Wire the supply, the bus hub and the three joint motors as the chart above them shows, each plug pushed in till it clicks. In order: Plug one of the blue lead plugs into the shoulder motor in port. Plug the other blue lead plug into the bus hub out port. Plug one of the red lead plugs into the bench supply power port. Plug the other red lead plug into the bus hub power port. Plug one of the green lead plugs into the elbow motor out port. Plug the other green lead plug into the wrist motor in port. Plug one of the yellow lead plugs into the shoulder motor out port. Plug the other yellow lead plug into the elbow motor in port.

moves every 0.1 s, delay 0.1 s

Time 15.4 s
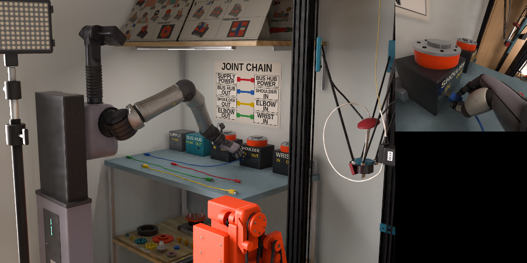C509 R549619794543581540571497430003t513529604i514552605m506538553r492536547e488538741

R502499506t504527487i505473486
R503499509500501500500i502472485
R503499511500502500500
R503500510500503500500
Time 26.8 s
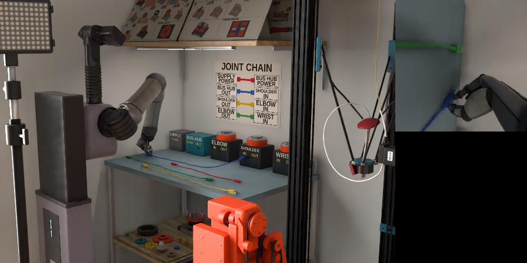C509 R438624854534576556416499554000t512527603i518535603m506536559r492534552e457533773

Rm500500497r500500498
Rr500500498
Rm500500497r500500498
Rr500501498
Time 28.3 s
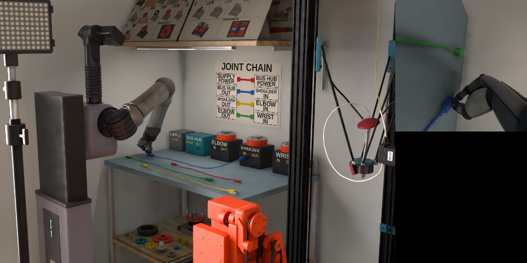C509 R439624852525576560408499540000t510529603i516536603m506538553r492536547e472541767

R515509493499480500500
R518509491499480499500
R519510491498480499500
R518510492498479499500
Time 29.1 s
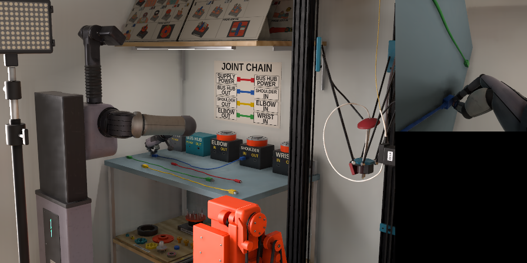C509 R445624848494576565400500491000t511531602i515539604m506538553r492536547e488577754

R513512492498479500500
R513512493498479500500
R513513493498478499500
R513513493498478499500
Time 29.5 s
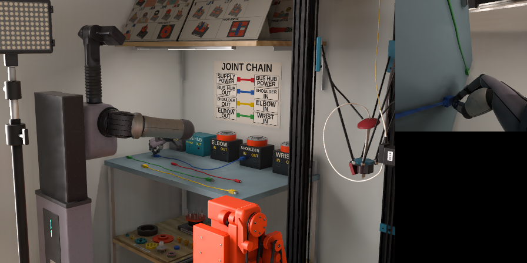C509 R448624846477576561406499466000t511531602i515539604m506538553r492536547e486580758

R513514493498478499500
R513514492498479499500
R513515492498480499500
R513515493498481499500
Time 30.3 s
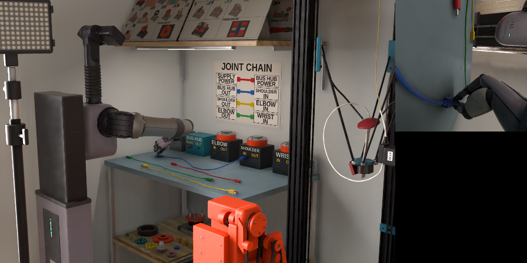C509 R451625843453575546430500429000t509531602i515537604m506538553r492536547e475580770

hold
hold
hold
hold
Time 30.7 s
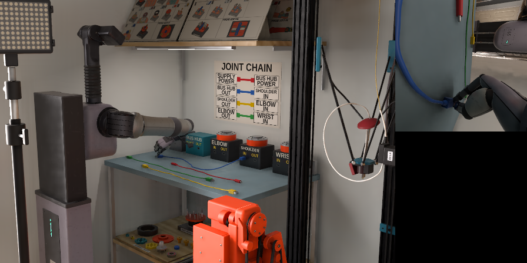C509 R452625842451576543433499426000t509531602i515537603m506538553r492536547e473580772

R503501501500500500500
hold
R503502501
hold
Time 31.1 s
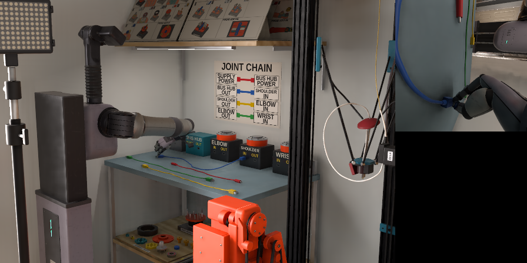C509 R452624842451575544433499426000t510531602i516536603m506538553r492536547e474580771

hold
R500500500500500500500
hold
R500500501t504505499
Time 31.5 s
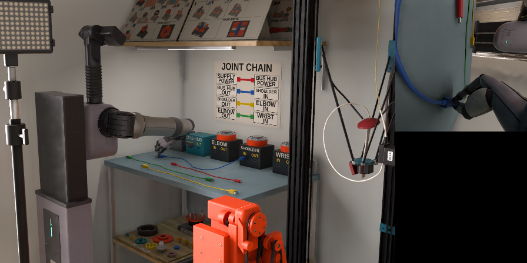C509 R452624842450575544433499425000t510531602i516536603m506538553r492536547e474580771

Ri502492496
hold
R499500500t503505498i502493496
hold
hold
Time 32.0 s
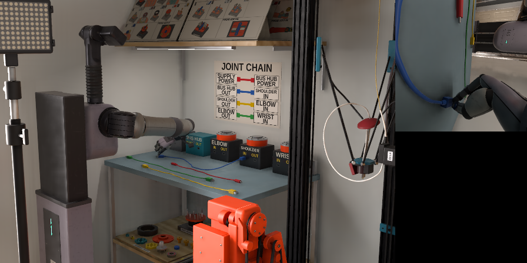C509 R452624842450575544433499426000t510529603i515535603m506538553r492536547e474580771

Rt503505498
R500502500t503504498i503496497
R502509498499500499500t502498500i501505501m500499503r500499502
R504515497498501498500t502490502i500519504m500500505r500498505
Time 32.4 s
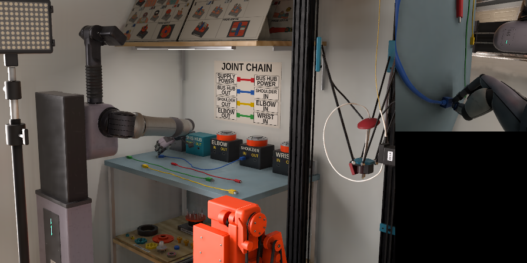C509 R452624842450575544433499425000t510530602i517535602m506538553r492536547e474580771

R506516497497501498500t501486502i497529505m500498507r500499505
Ri497534506m500499506r500499505
R504514499t503490502i496536506m500500505r500500505
Rt509492502i497512500
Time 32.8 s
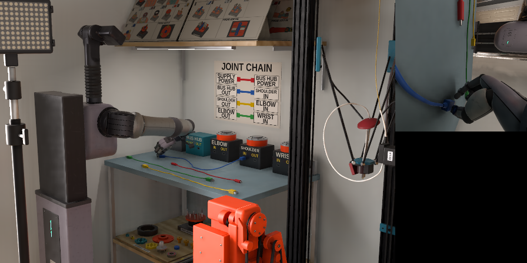C509 R454627841452576543433499426013t504522602i515559606m506536560r492534553e474580771

Rt512491503i498502500r500500502
Rt515491503i500495500
Rt517491503i500495500
Rt520492503
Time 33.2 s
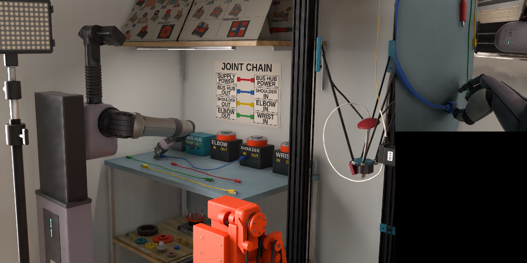C509 R453627841452576543433500426019t502519603i513564606m506537562r492534556e474580771

Rt522494503i500497500
Rt525498502
R500505499499500500500t511501500
Rt504508499i501494499r500500499
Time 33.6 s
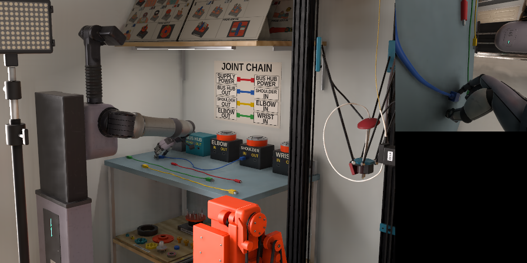C509 R453627842452576543433500426025t512512605i512562606m506537562r492534556e474581772

Rt502514498i502489498m500500497r500500497
Rt502518497i502486497
hold
Rt502506499i501493499m500500497r500500498
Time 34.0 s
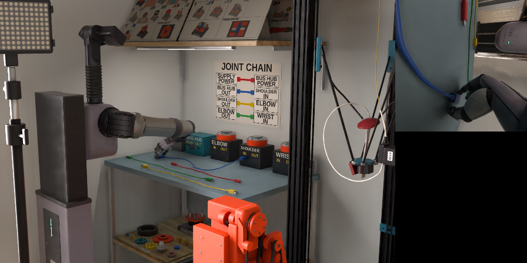C509 R453627841452576543433499426011t511524604i512557605m506537560r492534553e474581771

R504499498t501499500i501499500r500500498
R509491494t501493502i500500501m500500497r500500498
R514481489m499500500
R516473485t500494501i500504501m500500502r500500501
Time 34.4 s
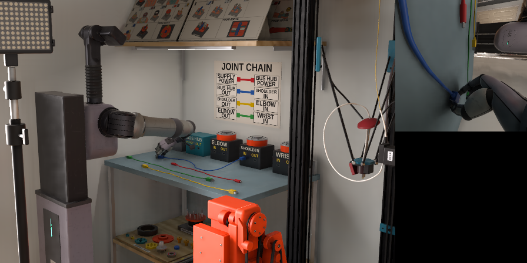C509 R455626840452577542433499426011t513523604i513555605m506537557r492534551e476579769

R515473484t500496500i500505500m500500503r500500505
R513477487
R508484492m500500502
Rm500500503r500500501
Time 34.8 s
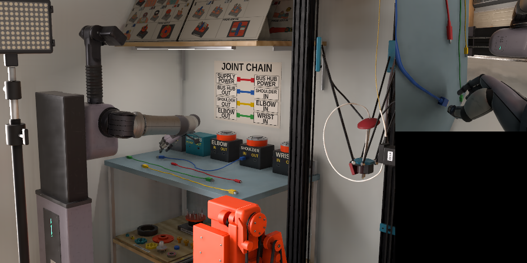C509 R461617835452577542433499426018t513518604i513560605m506537559r492534555e482576764

hold
hold
R499496500503498495500
R499493499507496490500t500505499i500496499r500500499
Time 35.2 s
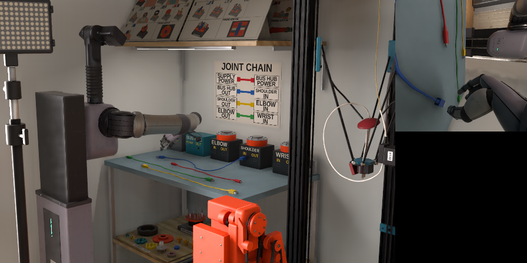C509 R461616835452577542433499426018t513518604i513561605m506537562r492534556e482575764

R498489499511494483500t500501500i499500500r500499500
R498487498514493479500t500505499i500496499r500500499
R498486498516491476500t501508499i501492499m500500497r500500498
R498486498517490475500t500499500i500500501m499500500r500501500
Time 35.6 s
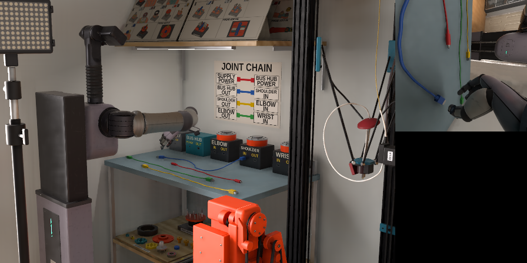C509 R462613835465579550441522423014t513521604i513558605m506537562r492534555e486568759

R499486499518489475500t500496501i500503501r500500501
R499487499518488475500m500500502
R499488499517487476500
R499490499516487476500
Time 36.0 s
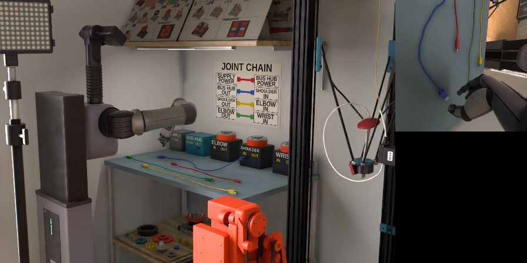C509 R462608835481575563463554424016t513520604i513559605m505537562r492534555e489560753

R499491499516486476500
R500493499516485476500
R500495499515484477500
R500497499514483477500
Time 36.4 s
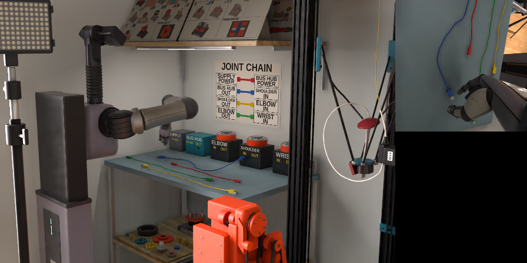C509 R463605835490564576498576435017t513519605i513559605m505537562r492534555e491555749

R500498499514481478500
R500499499513480478500
R501500499512479478500e504498489
R501500500511479478500
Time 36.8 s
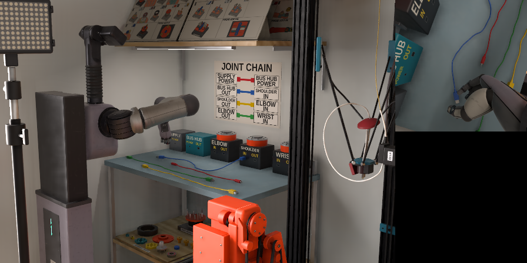C509 R463604835488555582529581449017t513519605i513559605m505537562r492534555e492552745

R501500500511478479500
R501500500510477480500
R502500500510477480500
R502500500509476480500
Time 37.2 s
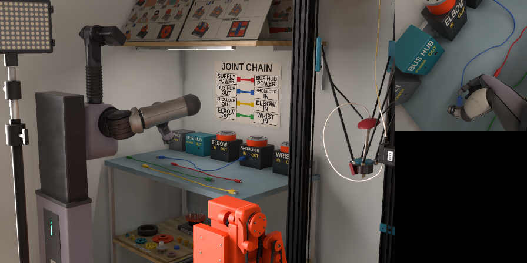C509 R464604835478549585560575472017t513519605i513559605m505537562r492534555e493552741

R502500501508476480500
R501500501507475481500
R502500501507475481500
R502501501507474482500
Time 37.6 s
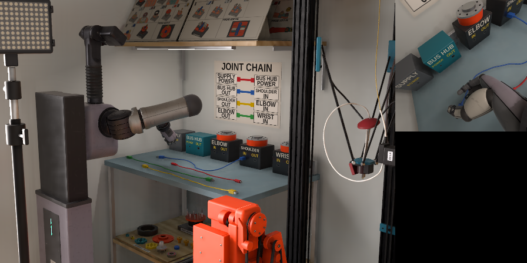C509 R464604835463548580582557504017t513519605i513559605m505537562r492534555e494552736

R502502501506473482500
R502503501505473483500e504503486
R502504502505473483500
R502506502505473484500
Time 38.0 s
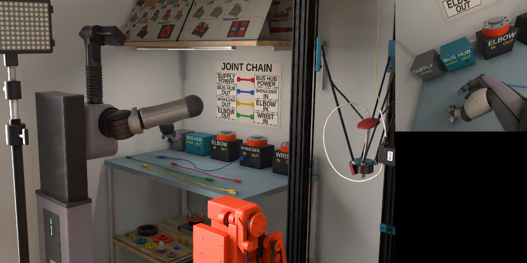C509 R465606835449552569586538535017t513519605i513559605m505537562r492534555e496553732

R502507502505472484500
R502507502504472484500
R501508502503472484500
R501508503503472485500
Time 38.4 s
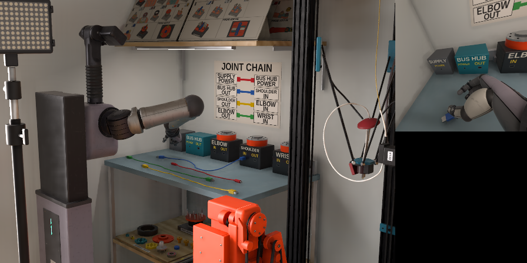C509 R465608836440558555577522561017t513519605i513559605m505537562r492534555e495550732

R501508503503472485500
R501508503503472485500
R501508502503474486500
R500508502502477488500
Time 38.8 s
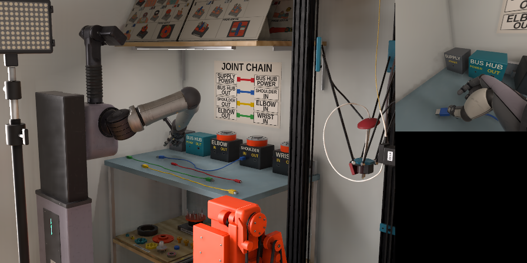C509 R466612836436568536554507584017t513519605i513559605m505537562r492534555e490542739

R500506501501482491500
R500504501501486493500
hold
R499501500500496498500
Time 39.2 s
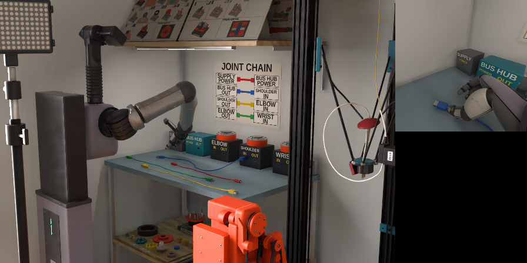C509 R466614836437574524535500594017t513519605i513559605m505537562r492534555e487539744

hold
hold
hold
hold
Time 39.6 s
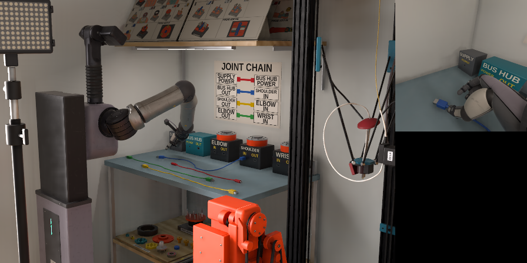C509 R466614836437575522534500594017t513519605i513559605m505537562r492534555e487539744

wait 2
R493507504500498500500
R488515507500496500500
R484521510500495499500
R483522510500496499500
R485520508500497499500
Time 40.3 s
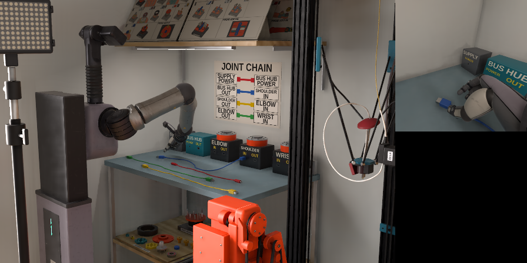C509 R463620838437575520529500596017t513519605i513559605m505537562r492534555e487544749

R487517506500498500500
R491514504
R493510503500499500500
R496506501
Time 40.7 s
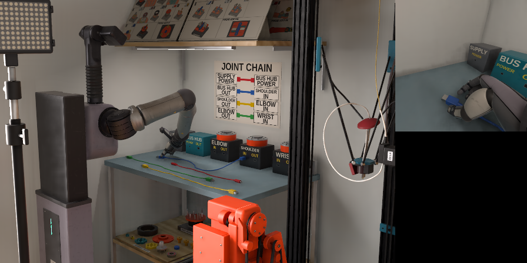C509 R458626840436575518527500596017t513519605i513559605m505537562r492534555e488549752

hold
hold
hold
Rt500506500i500495500
hold
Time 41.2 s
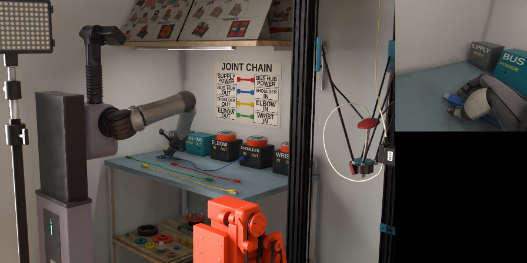C509 R458627840436575517527500596016t513519605i513559605m505537562r492534555e488550752

Ri500495500
Rt499505500i500495500
Rt499504500i500495500
Rt499505500i500494500
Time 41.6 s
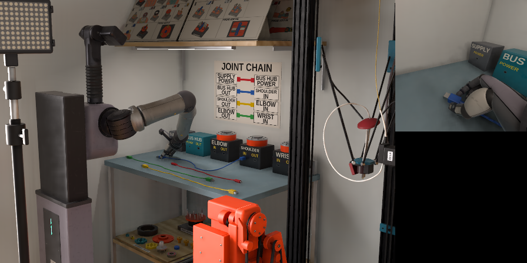C509 R458627840436575517527500596007t513525605i513553606m505537562r492534555e488550752

Rt499502500i500498500
Rt500506498i501493498m500500499r500500499
Rt501512496i502488496m500500497r500500498
Rt501514495i503487495
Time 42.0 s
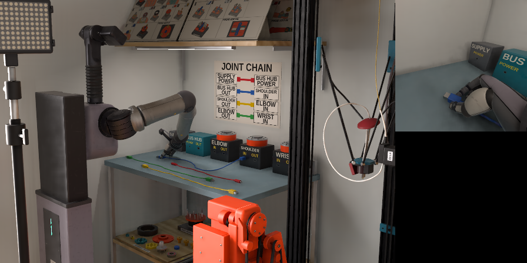C509 R458627840436575517527500596005t513527605i513551606m505537561r492534555e488550752

Rt500508497i501492497m500500497r500500497
R499500500t500506498i501494498m500500497
R499495500500501500500r500500498
R499487500500503500500m500500497r500500498
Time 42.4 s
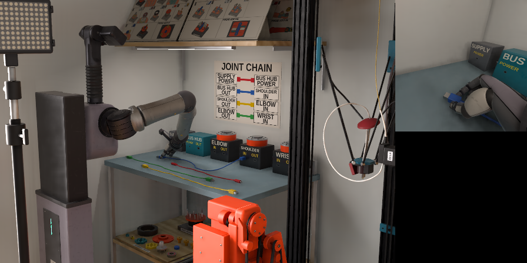C509 R458627840436575518527500596005t513527604i513551605m506537558r492534552e488550752

R501478499500508500500r500500498
R504474498500515500500
R506475497500522500500
R509479496500528500500m500500499r500501499e517514469
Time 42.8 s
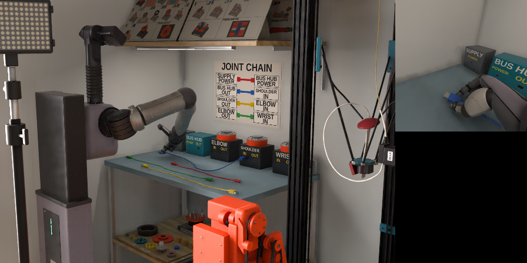C509 R459619840440575527542500591005t513527604i513551606m506537556r492534550e489546746

R511483495500531500500e518524471
R513487495499532500500r500501499e514525479
R513489496500533499500r500501499
R512492496500533499500
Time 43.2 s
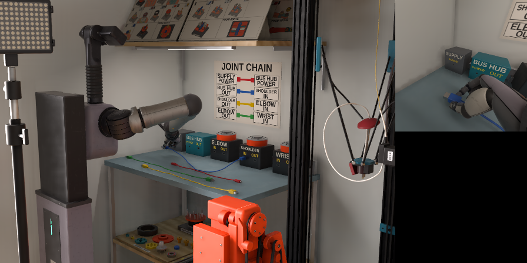C509 R465614839457575549576501565005t513527604i513551606m506537555r492535549e494554738

R512493496500533499500t501508498i501492497m500501499
R512494496500533500500t501510498i501490497r500500499
R512496497500533500500t501511497i501489496m500501498
R512498497500533500500t502513496i502488496r500501499
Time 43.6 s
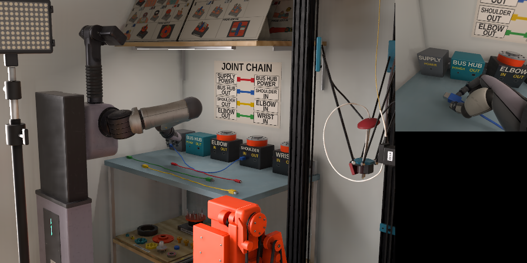C509 R470612838476575561593501536005t513527605i513551605m506538554r492535548e494555742

R512499498500533499500t502514495i503486495
R512500498499533499500
R512501498499532499500t501514495e487507529
R512503498499532499500i501485494
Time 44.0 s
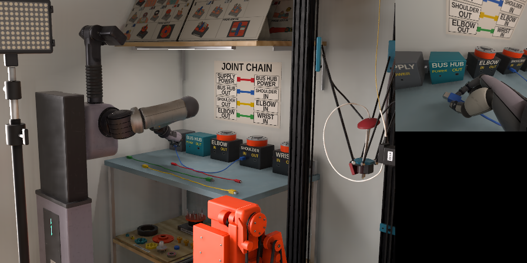C509 R475612838502576565600501497004t514528604i515551605m506538553r492536547e490556751

R513505498500533500500t501511496i500487495
R514505500500533500500t501510497i500489496
R515506502500533500500t501506498i501494498
R516507505499532499500
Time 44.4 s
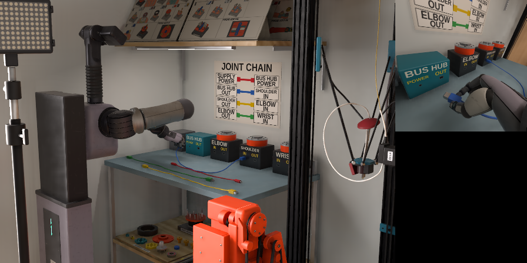C509 R481614837526576559591501458005t513527604i513551605m506538553r492536547e484560761

R517507508499529499500m500499501r500499501
R518507511500526499500
R517507512500521500500
R515506513500517500500
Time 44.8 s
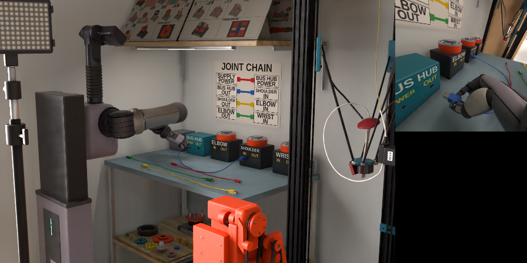C509 R488617841544576547573500431005t514527604i513551605m506537554r492536548e477565770

R511504511500511500500t501508498i501492498
R506502507t501507498i501493498
hold
Rt500506499
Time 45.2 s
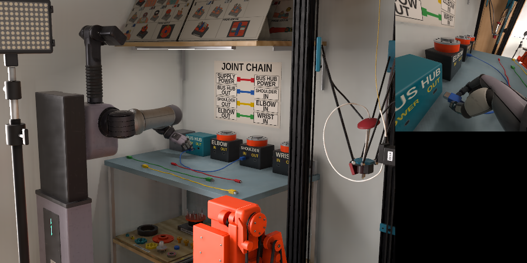C509 R491618843549576542565500424005t514527604i513551605m506537554r492536548e473567774

hold
hold
Rt501510497i501490497
Rt501511497r500500499
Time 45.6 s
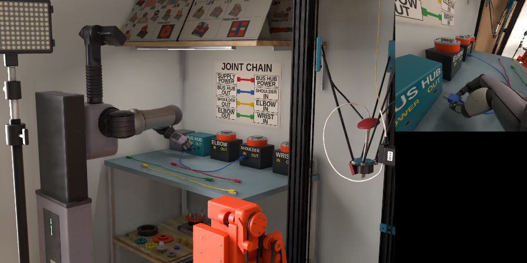C509 R491618843549576543566500425005t513527605i513551605m506537554r492536548e473567774

Ri502489497m500501499r500501499
R500499499500501500500
Ri502489496
hold
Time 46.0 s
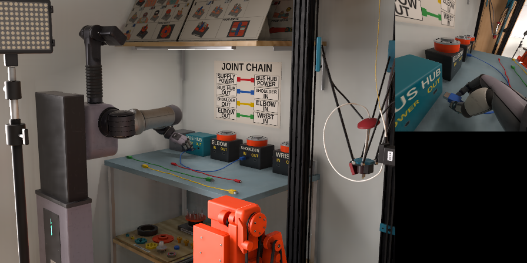C509 R492618843549576542565500424005t513527605i513551606m506538553r492536547e473567774

hold
hold
R504500505499499499500
R508500510498498498500
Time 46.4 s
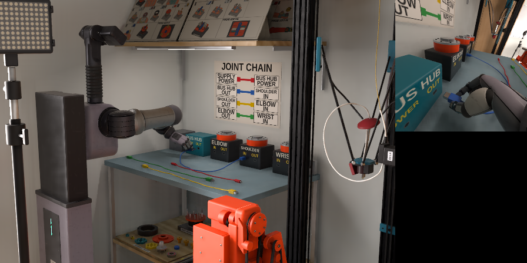C509 R492618844549576542565500424005t513527605i513551605m506538553r492536547e472567774

R510500511
R508499509
R506499506
R505499505
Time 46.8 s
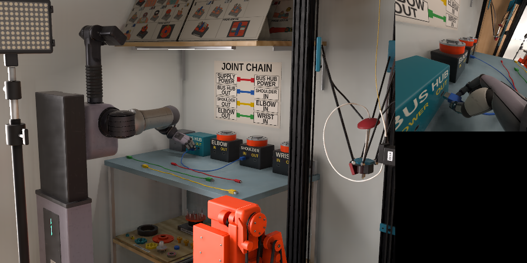C509 R495618847550576541566498425005t513527605i513551605m506538553r492536547e470568776

R504500504
R503499503
R502499502
Rt502512496i502488496
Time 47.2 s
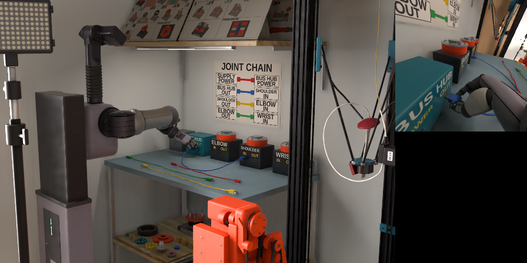C509 R496618848550576542566498425005t513527605i513551605m506538553r492536547e469568777

Rt503515495i502486495
Rt503517494i503484494
Rt503519493i503481493
Rt504521491i504479491
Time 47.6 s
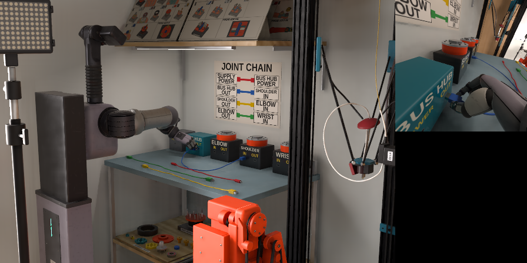C509 R497618848550576542566498425004t513528604i513551605m506538553r492536547e469569777

R502500502t505528487i506473486
R503500504500501500500t505528486i506472485
R505500507500502500500t505528486i506471484
R507500509500503500500i506471485
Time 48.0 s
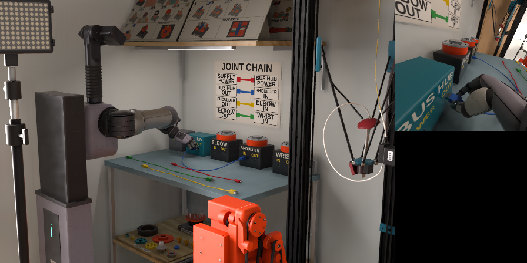C509 R497619849550576541565498424003t513529604i513551605m506538553r492536547e467569778

R507500509500503500500
R507500509500503500500
R507501509
R508501508501501499500
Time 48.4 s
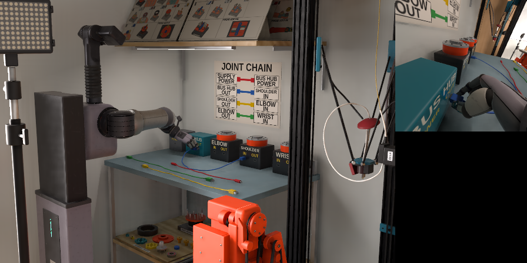C509 R498618850551577538563498422002t510531603i513552606m506538553r492536547e463571780

R508502508t509525488
R507501506
R507501506
R508501506500500500500
